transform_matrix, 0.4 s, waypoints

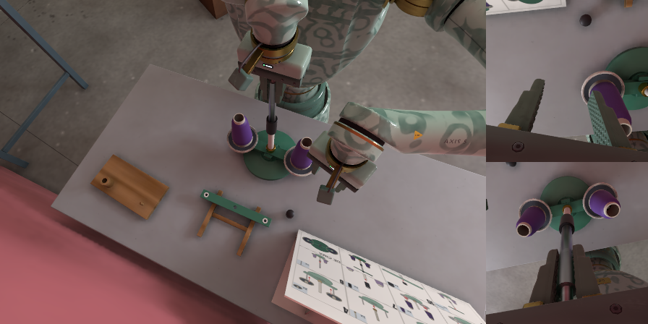R 366 46 304, -1 1 -100, -1 -100 -1, 15. L 445 208 188, 1 -1 -100, -32 -95 0, 51. Base. Camera 666 153 748, -31 -22 -93, -41 91 -8
right matrix: 1.000 -0.007 -0.009 0.366 -0.007 -1.000 0.010 0.046 -0.009 -0.010 -1.000 0.304; gripper: 0.015
left matrix: 0.946 -0.325 0.009 0.445 -0.324 -0.946 -0.007 0.208 0.010 0.004 -1.000 0.188; gripper: 0.051
base: 0.000 0.000 0.000

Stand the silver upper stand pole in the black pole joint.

right matrix: 1.000 -0.007 -0.009 0.366 -0.007 -1.000 0.011 0.046 -0.009 -0.011 -1.000 0.290; gripper: 0.001
left matrix: 0.946 -0.325 0.008 0.445 -0.324 -0.946 -0.007 0.208 0.010 0.004 -1.000 0.188
